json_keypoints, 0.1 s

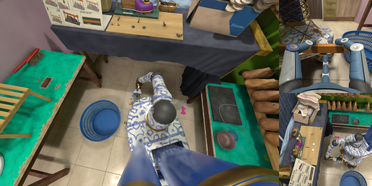R 281 98 283, -91 41 -8, 39 77 -50, 58, tips 0 -37 147, 32 19 147, -32 19 147. Base. Head -15 66. Camera -3 136 1171, 39 -10 -91, -26 -97 0
{"arm": {"points": [390.2, 49.5, 292.5, 265.7, 68.1, 302.8, 296.2, 128.7, 263.6], "thumb": [0.0, -37.1, 147.0], "index": [32.3, 18.9, 146.9], "middle": [-32.0, 18.8, 146.7]}, "base": [0.0, 0.0, 0.000], "head": [-0.261, 1.153]}

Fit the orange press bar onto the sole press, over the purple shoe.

{"arm": {"points": [401.9, 45.2, 299.4, 277.3, 64.3, 305.2, 309.2, 123.9, 265.6], "thumb": [0.0, -37.2, 147.0], "index": [32.7, 19.4, 146.7], "middle": [-32.8, 19.2, 147.1]}, "base": [0.1, 0.0, 0.000], "head": [-0.261, 1.151]}
